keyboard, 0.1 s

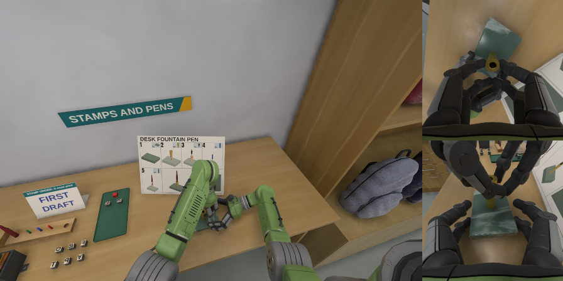R -4 769 376, -91 37 -16, -18 0 98, 73, tips 18 -45 147, 18 44 147, -18 47 146, -18 -48 146. L -22 718 378, -1 100 0, -68 -1 73, 18, tips 19 16 146, 18 -18 146, -18 -6 142, -18 6 142. Base. Camera 800, 0 66 76, 100 0 0

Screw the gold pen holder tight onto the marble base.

L> d1 s3 e12 x16 thumb 0 -2 -1 index 0 2 -2 middle 0 2 -2 ring 0 -2 -2
